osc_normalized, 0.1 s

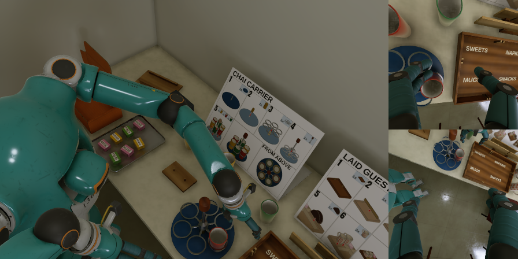R 306 -206 1109, 33 26 -91, 90 -38 22, 126, tips 0 -75 146, 12 74 147, -12 74 147. L 582 -2 873, 29 0 -96, 73 -65 22, 81, tips 0 50 146, 12 -48 147, -12 -49 147. Base. Camera 476 -507 1894, -6 64 -76, 99 11 1

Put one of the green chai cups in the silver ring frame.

[0.000, 0.000, 0.000, 0.000, 0.000, 0.000, -1.00, 0.000, 0.000, 0.000, 0.000, 0.000, 0.000, 0.000, 0.000, 0.000, 0.082, 0.104, -0.016, 0.041, -0.043, -0.192, -0.30, 0.000, 0.000, 0.000, 0.000, 0.000, 0.000, 0.000, 0.000, 0.000, 0.000, 0.000, 0.000]
